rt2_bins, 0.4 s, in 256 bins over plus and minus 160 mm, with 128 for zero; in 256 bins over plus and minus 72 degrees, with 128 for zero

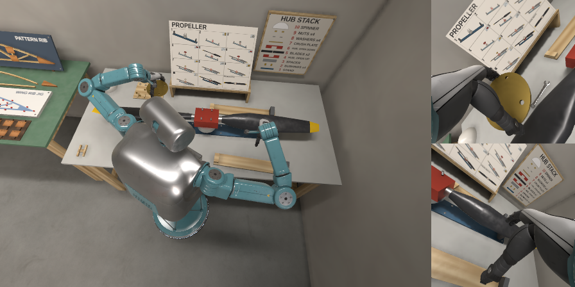R 451 -289 293, 0 0 -100, 97 26 0, 96, tips 15 -22 118, 21 115 118, 4 117 120. L 378 341 301, -4 0 -100, -97 -24 4, 96, tips 15 17 120, 21 -115 118, 4 -114 120. Base. Camera -155 -367 1199, 42 23 -88, 55 -83 4

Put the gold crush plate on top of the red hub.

0 128 128 128 128 128 128 0 128 128 128 128 128 128 128 128 128 150 50 122 128 128 140 0 128 128 128 128 128 128 128 128 128 128 128 128
